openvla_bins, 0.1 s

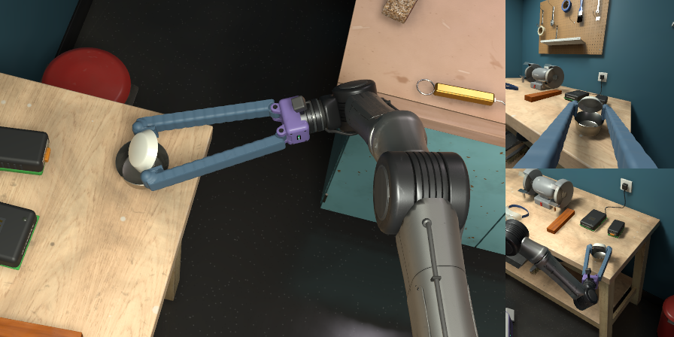R -199 -30 1618, -97 23 -1, -21 -88 43, 81. Camera 1512, 10 -45 -89

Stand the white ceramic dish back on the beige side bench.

128 128 128 129 133 126 89
